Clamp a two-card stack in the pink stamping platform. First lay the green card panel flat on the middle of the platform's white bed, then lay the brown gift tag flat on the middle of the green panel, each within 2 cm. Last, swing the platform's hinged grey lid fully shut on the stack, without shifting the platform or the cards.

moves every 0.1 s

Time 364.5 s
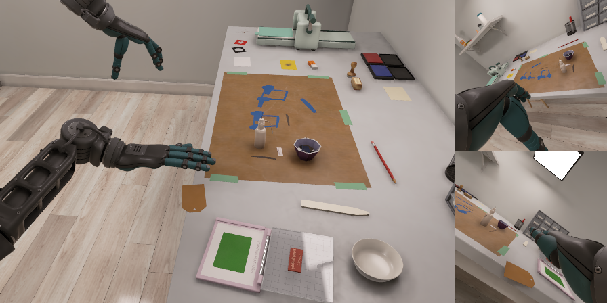C537 R477639399553585496584447494030t555604574i527643597m504654602r482645597e402611315 L448602462499600501414500449096t515512623i521394624m504394625r487393622e374562524

Rt511492504i500495505m500497502r500498502
Rt523467520i499484515m501489509r501476517
Rt514438538i498476520m502475518r504425518
Rt479417544i498471520m502463519r507404481
Rt441417529m501466512r506429453
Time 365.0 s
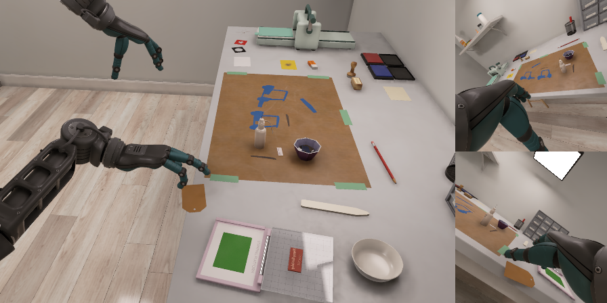C537 R477639399553585496585447494073t561528620i525614621m506619623r488551600e402611315 L448602462499600501414500449096t515512623i521394624m504394625r487393622e374562524

Rt447447511i499487506r504474455
Rt469473498
Rt489490497r500500492
R500501500t495505500i500494501m500494500r500500497
R500503500500499496500t498515501i500488501m500487501
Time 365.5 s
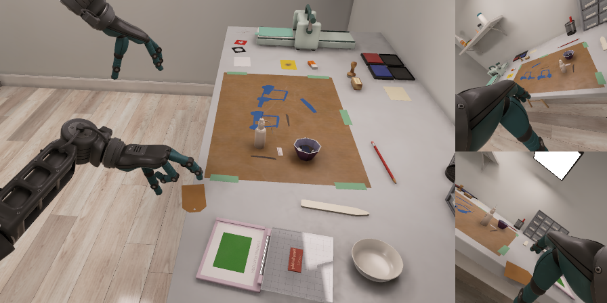C537 R477639399553584496584446494092t515494624i523599626m506603625r490540566e402611315 L448602462499600501414500449096t515512623i521394624m504394625r487393622e374562524

R499505500500497493500t499515501m500487501
R498506500500497491500t500511500i500495498m500488500
R498507499500497491500t500511500i500494499m500489500
R498507500500497491500t500513500i500490500m500488500
R498507500500497491500t500511500i500488500m500488500
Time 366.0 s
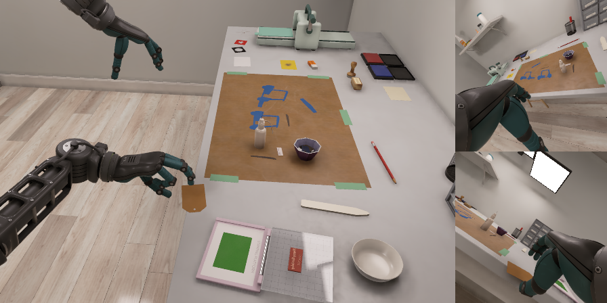C537 R477642399567574499574433498053t515515625i523584626m506582626r490540566e401610312 L448602462499600501414500449096t515512623i521394624m504394625r487393622e374562524

R498507500500497491500t500509500i500489500m500487500
R499507499500497491500t500509500i500488500m500487500
R499507499501497491500t500509500i500488500m500489500
R499506499501497491500t500504500i500494500
R498507499500497491500t500504500i500494500
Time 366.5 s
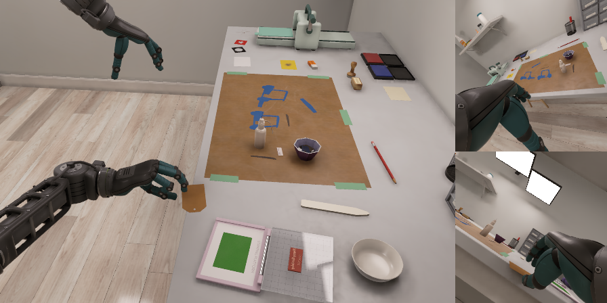C537 R476645399578562504562421501025t515526625i523568626m506565626r490540566e401609311 L448602462499600501414500449096t515512623i521394624m504394625r487393622e374562524

R499507500500497491500t500503499i500497499m500497499
R499507500500497491500t501509498i500494499m500495498r500500498
R499506500500497491500t500501500i500499500m500500499r499500500
R499507499500498492500m500502500r500500501
R500507499500498492500r500500501
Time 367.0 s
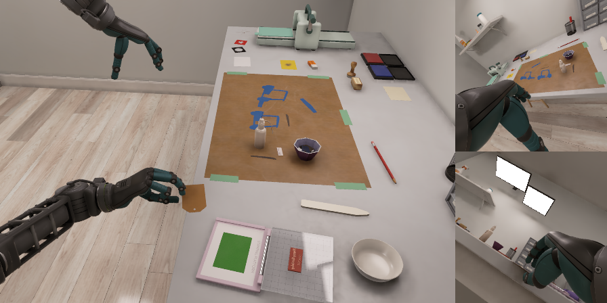C537 R476648399587548508548412504019t515530624i524564625m506564625r490540566e402610313 L448602462499600501414500449096t515512623i521394624m504394625r487393622e374562524

R501505500500498495500m500501501
R503502499500499498500
R504500499500500499500
R504500499
R504501500500500499500
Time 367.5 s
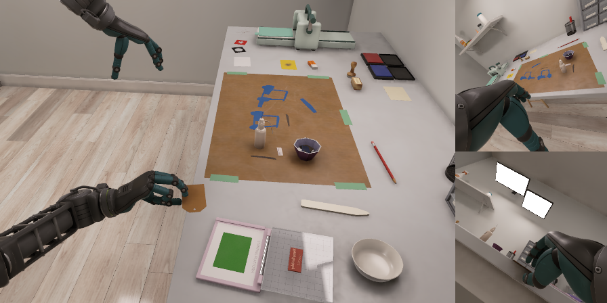C537 R478649399589545509544411505020t515529625i524564625m506565625r490540566e403610314 L448602462499600501414500449096t515512623i521394624m504394625r487393622e374562524

R504501500
R503501500
R503501500500500499500
R503501500
R504501499
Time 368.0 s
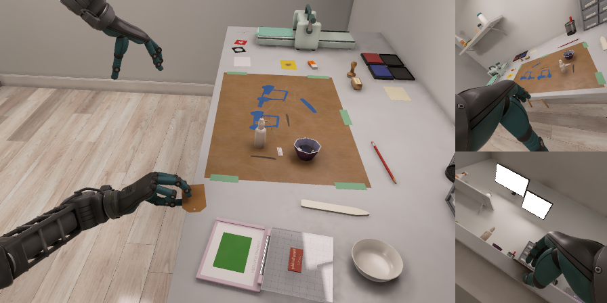C537 R480650399590543509543410505020t515529625i524564625m506565625r490540566e404610314 L448602462499600501414500449096t515512623i521394624m504394625r487393622e374562524

R504501499
R504501500501500499500
hold
hold
hold
hold
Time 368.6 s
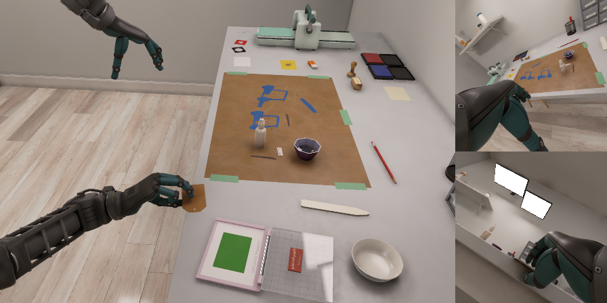C537 R481650399590542509542409504020t515529625i524564625m506565625r490540566e405611315 L448602462499600501414500449096t515512623i521394624m504394625r487393622e374562524

Rt500506500i500495500m500495500
hold
Rt500506500i500495500m500494500
Rt500505500i500495500m500494500
Rt500505500i500495500m500494500
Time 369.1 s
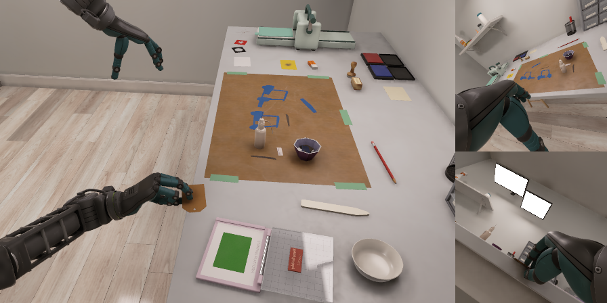C537 R481650399590542509542409504005t515537625i524557626m506556626r490540566e405611315 L448602462499600501414500449096t515512623i521394624m504394625r487393622e374562524

Rt500505500i500494500m500494500
Rt500505500i500494500m500499500
Rt500505498i499498499m500497498
Rt501508497i499497498m500495497r500500498
Rt501510496i499494497m499492497r500500497
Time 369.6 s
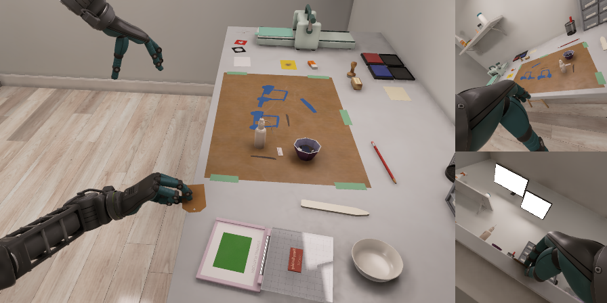C537 R481650399590542509542409504000t515540624i524555626m507555626r490540565e405611315 L448602462499600501414500449096t515512623i521394624m504394625r487393622e374562524

Rt501512496i499492497m499492497r500500497
Rt501512496m499491497r500500497
Rt501514495i498492497m500491496r500500497
Rt501515495r500500497
Rt501516494i497492497m499490495r500501497
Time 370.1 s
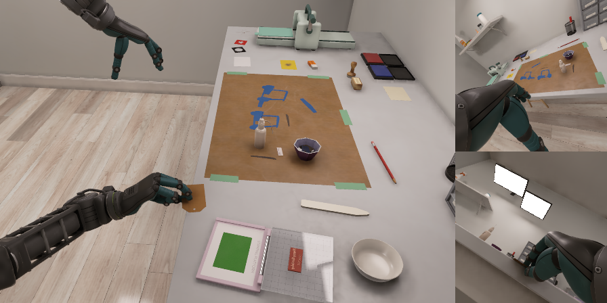C537 R481650399590542509541409504000t516541624i524553625m507554626r490540560e405611315 L448602462499600501414500449096t515512623i521394624m504394625r487393622e374562524

R500499500
R500495500t501518493i497491496m498489494r500501498
R500490499
R501485499m500490495r500501498
R504482499
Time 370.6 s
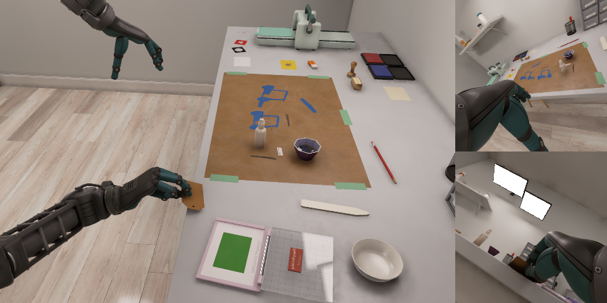C537 R481645398590542509542409504000t515542624i523553625m507552625r490542557e405609313 L448602462499600501414500449096t515512623i521394624m504394625r487393622e374562524

R507481499
R511483496
R515487491
R513492490
hold
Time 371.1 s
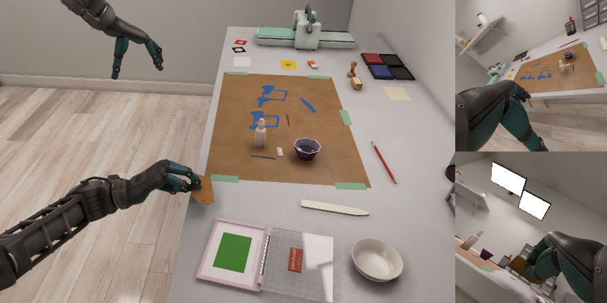C537 R487638395590542509542409504000t515542624i523553625m508552625r490542556e408606309 L448602462499600501414500449096t515512623i521394624m504394625r487393622e374562524

hold
hold
hold
R510498484499505503500e503494494
R518497468499510506500e504490489
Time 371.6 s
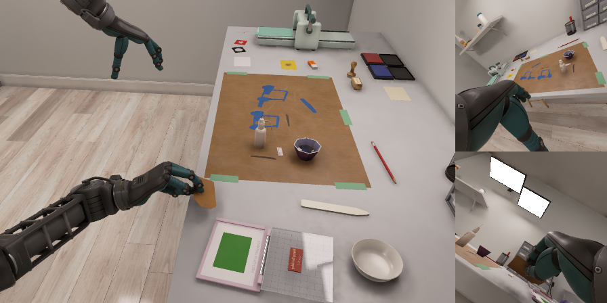C537 R490638391589545505545411503000t515542624i523553625m508552625r490542556e408605308 L448602462499600501414500449096t515512623i521394624m504394625r487393622e374562524

R522496461500512507500
R522497461500513507500
R521498462499513506500
R521500462499512506500
R521504463500512507500
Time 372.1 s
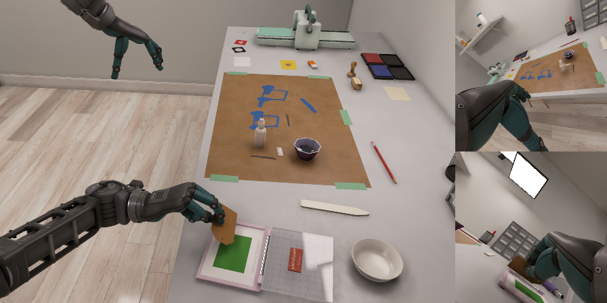C537 R501638369582556485555417492000t515542624i523553625m508552625r490542556e409600302 L448602462499600501414500449096t515512623i521394624m504394625r487393622e374562524

R519508466500512507500e504497498
R512510480500508504500
R504507494t503516494i499492498m498490495r500501499
R500505500
hold
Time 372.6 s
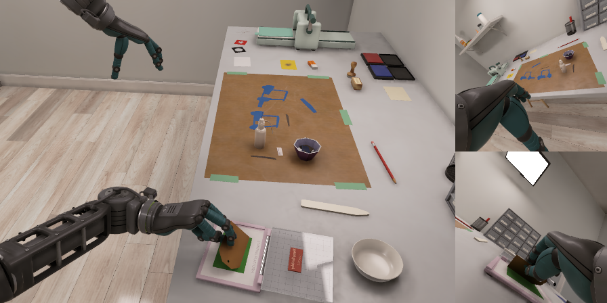C537 R505642361577560478558420486000t516543624i524553626m507552626r490543555e410599302 L448602462499600501414500449096t515512623i521394624m504394625r487393622e374562524

hold
hold
Rt502512495i499493497m498492496
Rt500504499i500498499m499497499
Rt500499500i500501500m500501500
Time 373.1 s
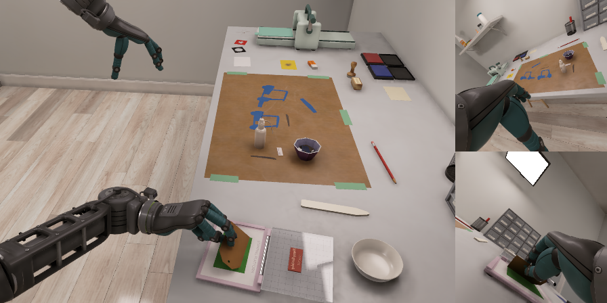C537 R505642361577560478558420486000t515541624i524553626m507553626r490543555e410600302 L448602462499600501414500449096t515512623i521394624m504394625r487393622e374562524

Rt500497500i500503500m501503500
Rt500496500i500505500m501505500
Rt500489499i499510499m500510499r500498504
Rt500492500i499507500m499508500r500497506
Rm499504500r500498508
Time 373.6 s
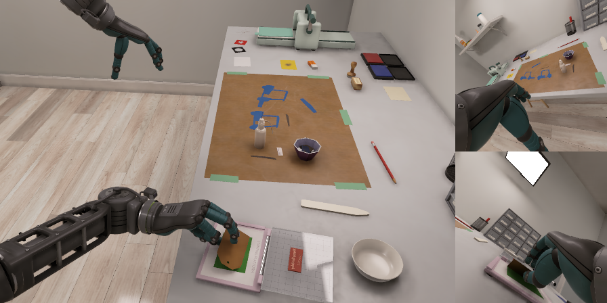C537 R505642361577560478558420486016t515532624i523563626m507563626r490540560e410600302 L448602462499600501414500449096t515512623i521394624m504394625r487393622e374562524

R499499500
R497499500i500499500r500500504
R495499501
R493499502
R492499502r500500501
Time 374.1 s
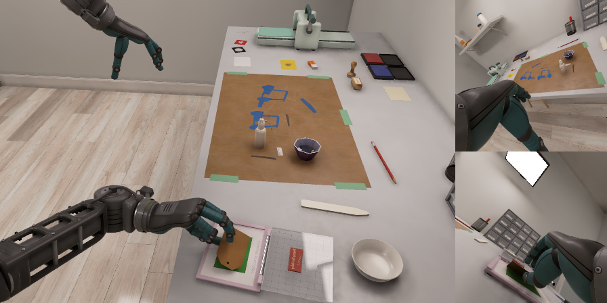C537 R503641362577560478558420486016t515531624i523562626m507563626r490540566e409599302 L448602462499600501414500449096t515512623i521394624m504394625r487393622e374562524

R490500502
R489499503
R486496504
R485494504
R490496502
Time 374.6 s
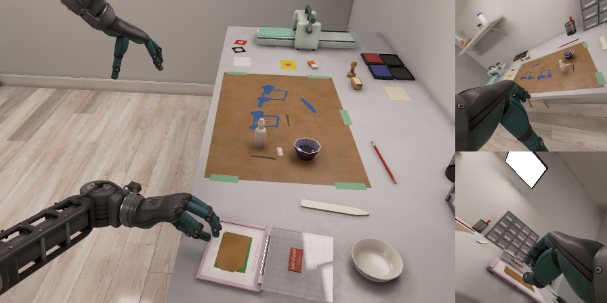C537 R496639364577560478558420486016t515531624i523562626m507563626r490540566e406599300 L448602462499600501414500449096t515512623i521394624m504394625r487393622e374562524

hold
hold
R507487497502500507500t500494500i500506500m500506500
R514475494504500514500t500486500i500514500m500514500
R522472491504500517500e517476484
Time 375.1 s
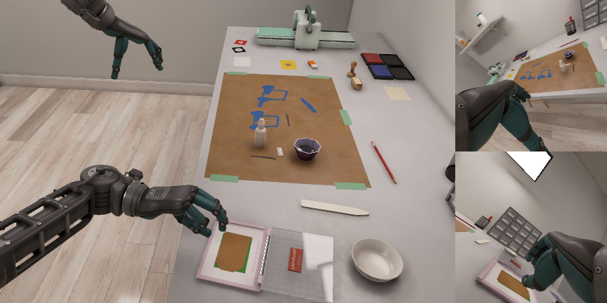C537 R499633362568570480568429484035t515522624i523572626m507572626r490540566e408595297 L448602462499600501414500449096t515512623i521394624m504394625r487393622e374562524

R526477490504500518500e520477487
R528481490505500517500e520479491
R529485489505500517500e520480494
R531488488505500517500e521482497
R533490487505500517500e522484500
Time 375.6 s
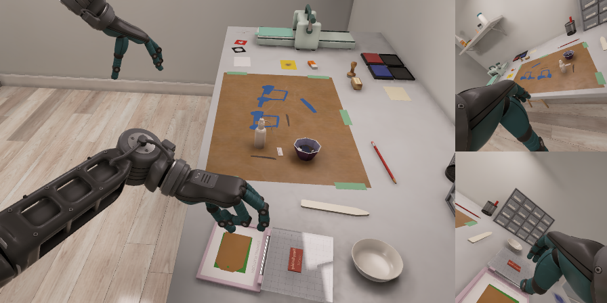C537 R513626357545588486586453479044t515517624i523576626m507577626r490540566e418584293 L448602462499600501414500449096t515512623i521394624m504394625r487393622e374562524

R533493487505500517500e523485502
R533495487505500517500
R533496487505500517500
R533498486505501517500
R533501486505501517500
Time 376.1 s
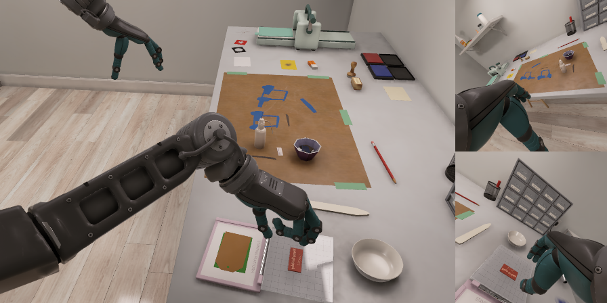C537 R531624349512599496596488476044t515517624i523576626m507577626r490540566e431578296 L448602462499600501414500449096t515512623i521394624m504394625r487393622e374562524

R533503487505500517500
R532506487505500517500
R531509487504500517500
R529514487504500517500
R526519488505500516500
